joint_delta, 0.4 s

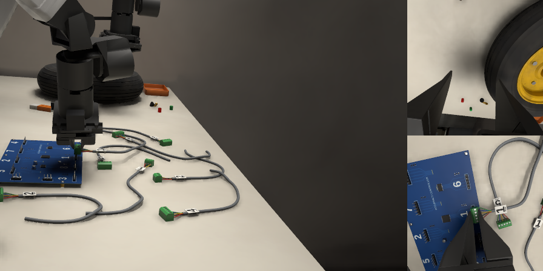R joints 15 -13 141 42 76 115, 279 -157 837, 10 28 -95, 99 -15 6, 11. L joints 3 26 73 83 93 -3, 397 297 923, -2 6 -100, 10 99 5, 75. Camera 147 -1072 1109, 37 89 -25, 93 -36 11

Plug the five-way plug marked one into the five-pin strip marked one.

R501504501497502504490
